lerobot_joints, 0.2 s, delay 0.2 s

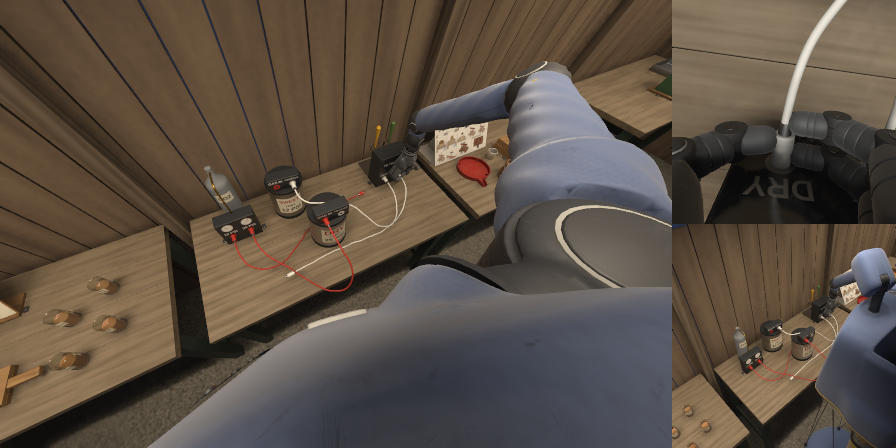R joints 78 57 -124 64 -44 11 10, 747 -732 52, 6 0 -100, -7 100 0, 8, tips 0 -17 157, 15 13 159, -15 15 160. Torso joints 930. Base. Head -26 58. Camera 118 -41 971, 47 -23 -85, -44 -90 0
{"j1.pos": 78.4, "j2.pos": 57.1, "j3.pos": -123.8, "j4.pos": 63.8, "j5.pos": -43.7, "j6.pos": 10.6, "j7.pos": 10.1, "grip.pos": 5, "thumb_x.pos": 0.0, "thumb_y.pos": -16.6, "thumb_z.pos": 157.2, "index_x.pos": 15.2, "index_y.pos": 12.9, "index_z.pos": 158.9, "middle_x.pos": -15.2, "middle_y.pos": 15.4, "middle_z.pos": 160.1, "t1.pos": 930.1, "forward.pos": 0.0, "left.pos": 0.0, "turn_left.pos": 0.0, "pan.pos": -26.0, "tilt.pos": 58.1}

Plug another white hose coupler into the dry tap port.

{"j1.pos": 78.5, "j2.pos": 57.0, "j3.pos": -123.9, "j4.pos": 63.8, "j5.pos": -44.1, "j6.pos": 10.8, "j7.pos": 9.9, "grip.pos": 18, "thumb_x.pos": 0.0, "thumb_y.pos": -26.7, "thumb_z.pos": 158.4, "index_x.pos": 15.2, "index_y.pos": 25.3, "index_z.pos": 160.0, "middle_x.pos": -15.2, "middle_y.pos": 25.1, "middle_z.pos": 160.1, "t1.pos": 930.1, "forward.pos": -0.2, "left.pos": 0.0, "turn_left.pos": 0.0, "pan.pos": -25.9, "tilt.pos": 58.0}
